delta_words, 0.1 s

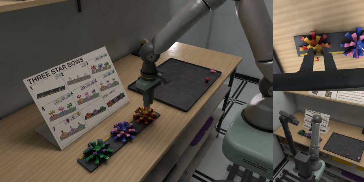R 51 539 760, 0 100 0, -65 0 -76, 19. Camera 1455, 0 53 84, 100 0 0

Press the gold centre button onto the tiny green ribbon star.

R left 37 near 36 tipaway 0 close 19
